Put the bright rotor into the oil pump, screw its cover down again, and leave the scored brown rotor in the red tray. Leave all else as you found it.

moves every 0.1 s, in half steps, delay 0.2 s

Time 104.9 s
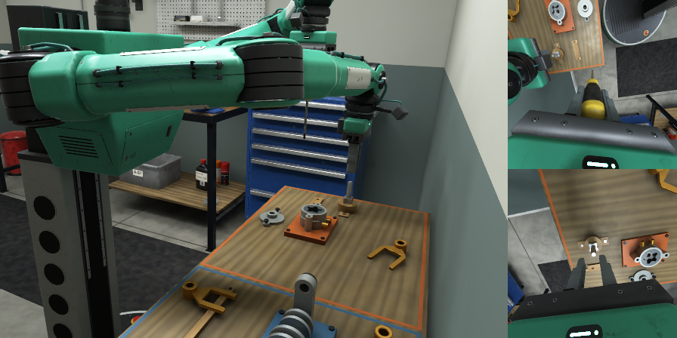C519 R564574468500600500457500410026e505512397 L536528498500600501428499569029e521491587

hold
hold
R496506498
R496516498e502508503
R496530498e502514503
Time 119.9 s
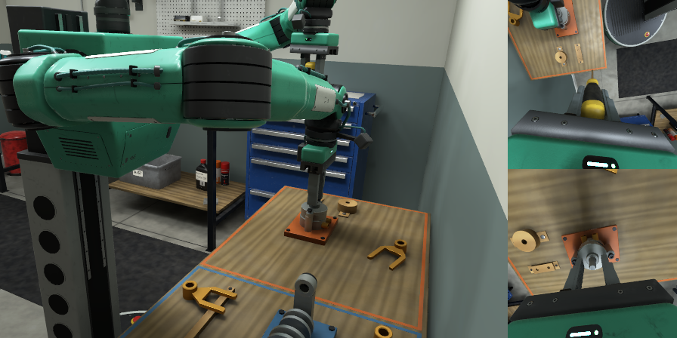C519 R537581440500600500456500410032e491512361 L537530489500600501428499569029e527490577

R455450436512492490500e431482418 L504524386499502498500
R446454425514492489500 L504526391
R440460417513490487500 L504530402
R439464415515490486500 L505536421
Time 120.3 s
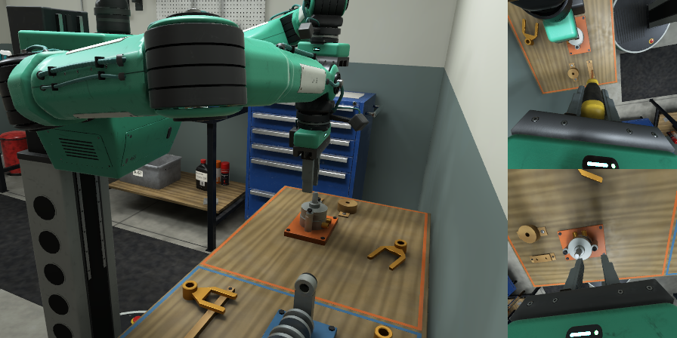C519 R531571430507600507461509408032e477508345 L539536467500600501429499570029e534489555

R439464418515490486500 L504538450
R439466418515490486500e370512422 L501538476500502500500
R439466418513490487500 L499532491
R440466420512490485500 L497520499
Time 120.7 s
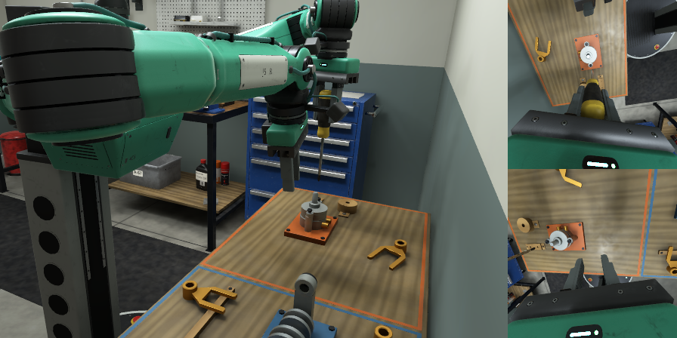C519 R518563412516597518469523408032e451510326 L540544452500600501429499570029e537492544

R442468423512492485500 L498510504
R449472431511492488500
R461478449509494492500 L499498503
R475484468504496495500
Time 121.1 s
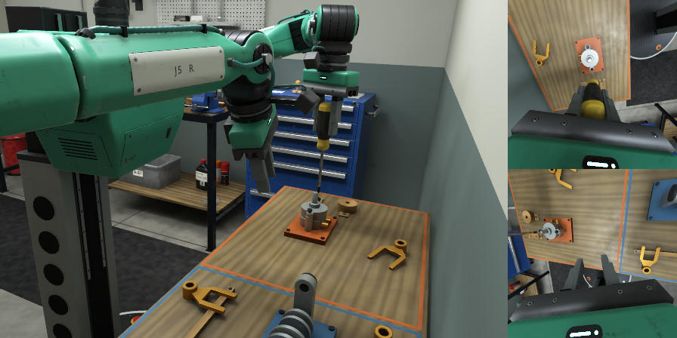C519 R506557396525593529478534409032e422516316 L540548451500600502430499571029e537494543

R490492488501498497500
hold
hold
hold
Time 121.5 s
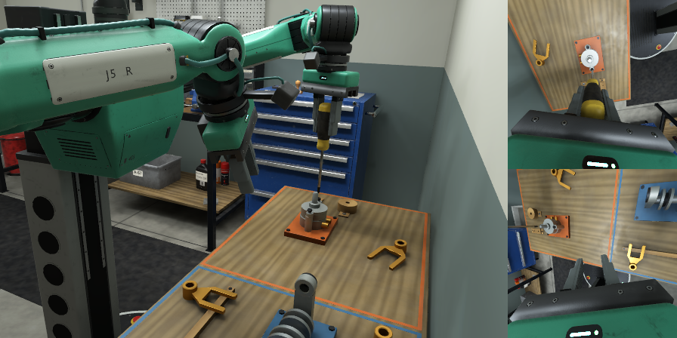C519 R501554389528591532482538409032e414517315 L540548451500600502430499571029e537494543

R497498502
hold
L499498506
L500498507
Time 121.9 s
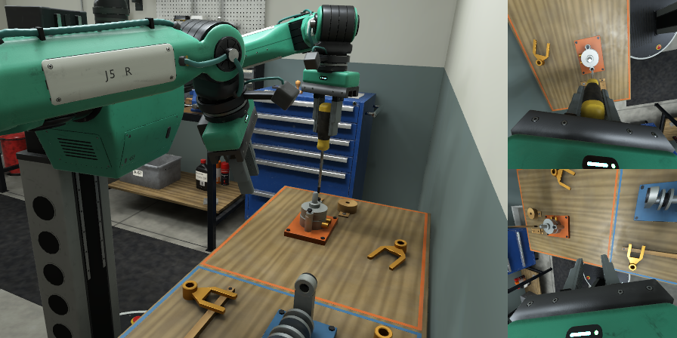C519 R501554389528591532482538409032e414517315 L540548451500600502430499571029e537494543

hold
hold
hold
L498506501499504498500
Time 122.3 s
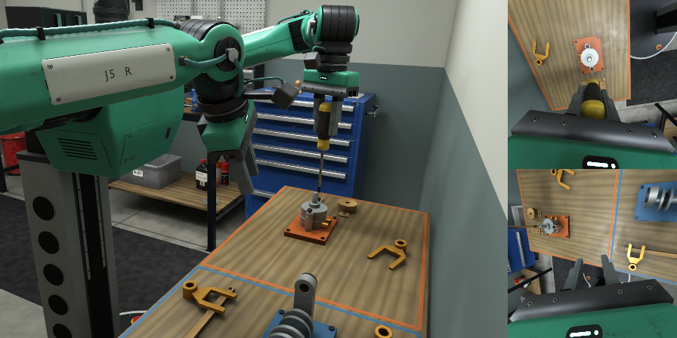C519 R501554389528591532482538409032e414517315 L540548452500600502430499571029e537494544

L499516503499514498500
L499520503499552498500e506518501
L499518503499590498500e506520501
L498510504500612500500
L499506503499622498500
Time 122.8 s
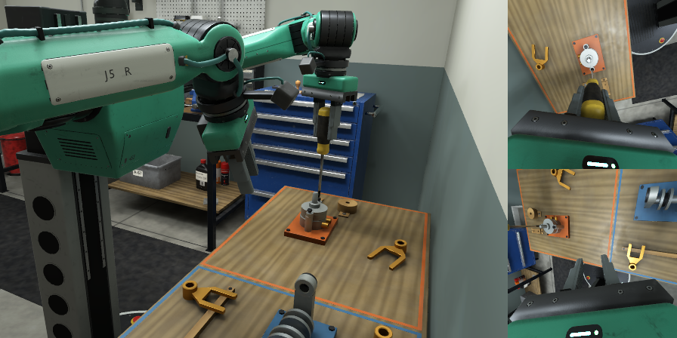C519 R501554389528591532482538409032e414517315 L540551452501600501450500586029e538497544

L499504503500624500500
L499504503500626500500
L499506503500624500500
L498506504499624498500e504520500
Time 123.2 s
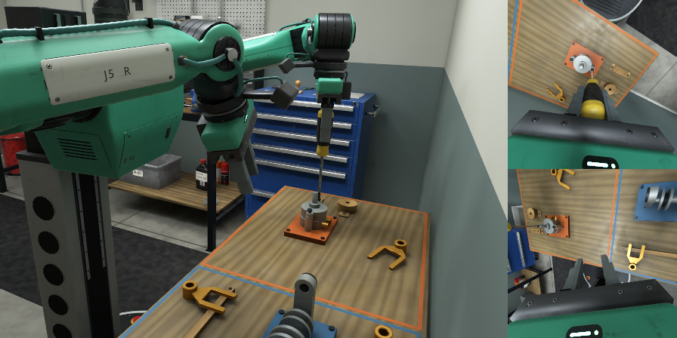C519 R501554389528591532482538409032e414517315 L540551452502600500534500594029e539502545

L498502504499624498500
L498504504499624498500
L499504503500624500500
L498504501500624500500
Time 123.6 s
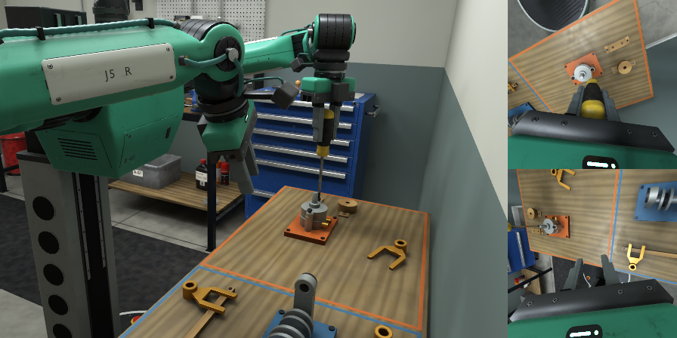C519 R501554389528591532482538409032e414517315 L540551452501600498595499532029e540506545

L498504501500626500500
L498504504499624498500
L498504504499626498500e502514496
L498504504499624498500
